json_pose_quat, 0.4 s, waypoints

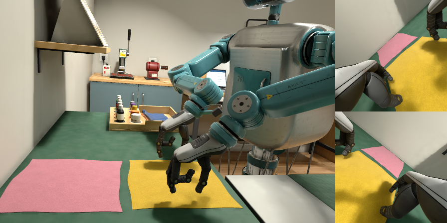R 480 104 836, 3 10 -99, 98 -22 1, 28, tips 15 17 124, 15 77 125, 6 43 74. L 522 292 835, 0 -4 -100, -98 21 0, 29, tips 15 -17 124, 15 -77 125, 6 -44 74. Base. Camera 790 755 1131, -39 -89 -22, -92 38 9
{"right": {"position": [0.480, 0.104, 0.836], "rotation": [0.029, -0.780, -0.624, -0.046], "gripper": 0.028, "thumb": [0.015, 0.017, 0.124], "index": [0.015, 0.077, 0.125], "middle": [0.006, 0.043, 0.074]}, "left": {"position": [0.522, 0.292, 0.835], "rotation": [0.013, 0.626, -0.779, 0.013], "gripper": 0.029, "thumb": [0.015, -0.017, 0.124], "index": [0.015, -0.077, 0.125], "middle": [0.006, -0.044, 0.074]}, "base": [0.000, 0.000, 0.000]}

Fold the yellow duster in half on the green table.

{"right": {"position": [0.479, 0.104, 0.817], "rotation": [0.030, -0.781, -0.623, -0.046]}, "left": {"position": [0.523, 0.292, 0.816], "rotation": [0.009, 0.622, -0.783, 0.015]}}
